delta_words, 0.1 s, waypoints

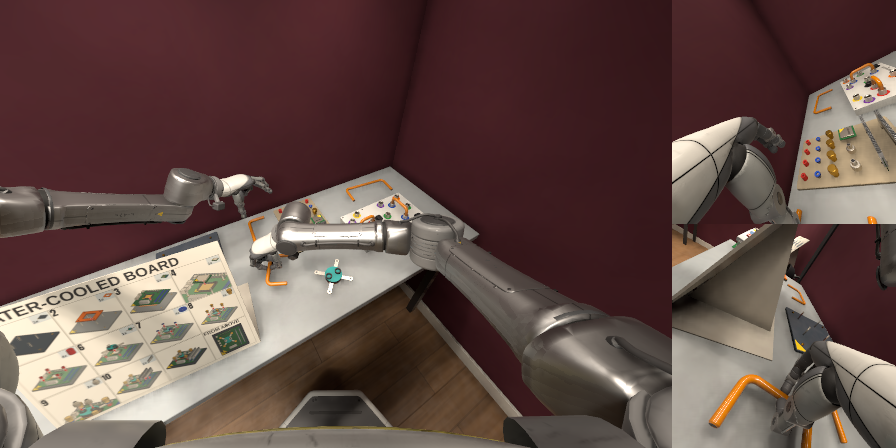R -214 633 389, 0 100 0, -100 0 -6, 0, tips 18 41 122, 19 63 123, 7 48 69, -11 45 61. L -273 518 577, 18 96 22, -52 28 -81, 104, tips 9 10 133, 25 -112 135, 7 -113 135, -11 -43 71. Base. Camera 1456, 0 74 68, 100 0 0

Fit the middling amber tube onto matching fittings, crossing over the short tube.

R right 2 up 41 away 2 cw 1t501510496i502490495m500500499r499501499 L right 1t500500500i500500500m500500500r500499500 B500501500
